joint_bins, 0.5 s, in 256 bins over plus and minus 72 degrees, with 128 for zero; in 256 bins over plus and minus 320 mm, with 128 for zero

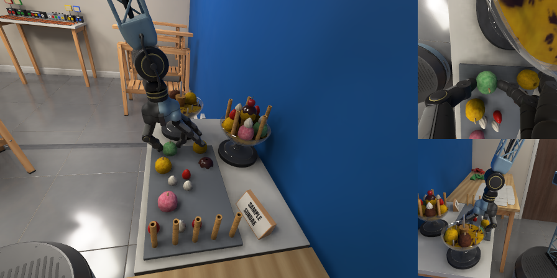R joints -17 46 -9 117 15 9 10, 669 82 46, 17 -4 -98, 96 -23 18, 41, tips 0 -34 175, 30 110 168, 0 31 177, -30 110 169. Torso joints 562. Camera 508 -415 462, 44 68 -59, 88 -46 12

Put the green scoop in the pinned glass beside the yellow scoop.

125 119 124 129 126 136 129 44 128 128 128 128 124 130 128 128 128 128 126 129 128
